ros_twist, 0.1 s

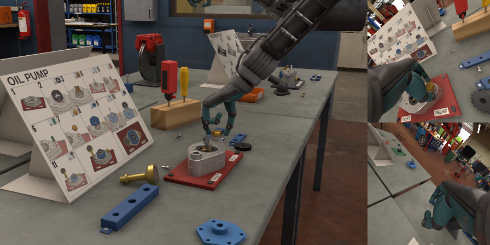R 440 -417 388, 1 0 -100, 100 2 1, 13, tips 17 27 107, 17 67 108, 6 43 74, -10 41 66. L 366 428 82, 0 -1 -100, -99 14 0, 20, tips 15 -22 125, 15 -71 126, 6 -43 74, -10 -40 66. Base. Camera 397 1468 417, 6 -96 -29, -100 -6 1

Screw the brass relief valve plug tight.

right_twist: {linear: {x: 0.000, y: 0.000, z: 0.000}, angular: {x: 0.00, y: 0.00, z: 0.00}}
right_gripper: {position: 0.013}
right_thumb: {thumb_x: 0.000, thumb_y: 0.000, thumb_z: 0.000}
right_index: {index_x: 0.000, index_y: 0.000, index_z: 0.000}
right_middle: {middle_x: 0.000, middle_y: 0.000, middle_z: 0.000}
right_ring: {ring_x: 0.000, ring_y: 0.000, ring_z: 0.000}
left_twist: {linear: {x: 0.000, y: 0.000, z: 0.000}, angular: {x: -0.05, y: -0.06, z: 1.96}}
left_gripper: {position: 0.020}
left_thumb: {thumb_x: 0.000, thumb_y: 0.000, thumb_z: 0.000}
left_index: {index_x: 0.000, index_y: 0.000, index_z: 0.000}
left_middle: {middle_x: 0.000, middle_y: 0.000, middle_z: 0.000}
left_ring: {ring_x: 0.000, ring_y: 0.000, ring_z: 0.000}
cmd_vel: {linear: {x: 0.000, y: 0.000}, angular: {z: 0.00}}
